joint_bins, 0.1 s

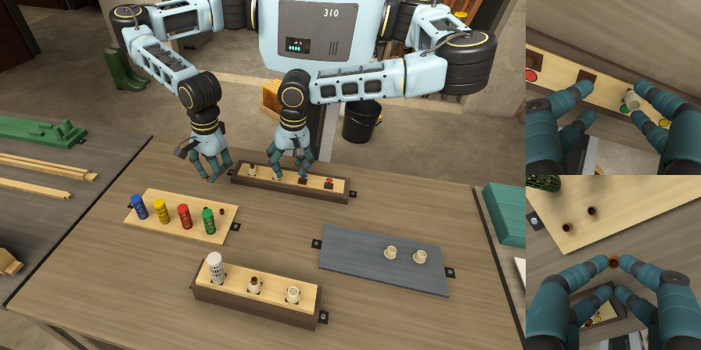R joints 89 51 -98 110 -94 81 -8, 447 -189 82, 1 0 -100, -39 -92 0, 8, tips 19 -12 131, 19 13 131, -19 9 130, -19 -9 130. L joints 93 17 -104 107 -91 76 22, 372 -7 72, 0 -1 -100, 37 -93 1, 39, tips 19 28 131, 19 -28 131, -19 -27 131, -19 28 131. Torso joints 669. Base. Camera 946 75 598, -70 -19 -69, -25 97 -1

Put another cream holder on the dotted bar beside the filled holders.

127 117 129 134 126 129 145 0 128 128 128 128 128 128 128 128 128 128 128 128 129 142 127 127 129 128 117 91 128 128 128 128 128 128 128 128 128 128 128 128 128 128 128 128
